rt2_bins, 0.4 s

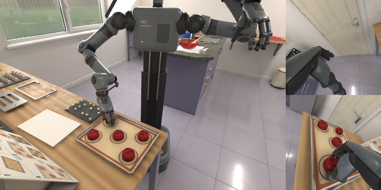R 487 -194 22, 0 2 -100, 88 47 1, 43, tips 17 16 124, 26 76 125, 6 76 124, -13 42 60. L 440 358 445, 0 -2 -100, -97 -24 0, 96, tips 17 13 122, 29 -106 123, 6 -107 125, -18 -107 121. Base. Camera 1081 56 572, -84 -11 -53, -14 99 2

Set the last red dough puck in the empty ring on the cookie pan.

0 128 127 128 126 128 130 133 128 123 128 128 131 128 128 131 128 128 128 128 128 128 128 128 128 128 0 128 128 128 128 128 128 128 128 128 128 128 128 128 128 128
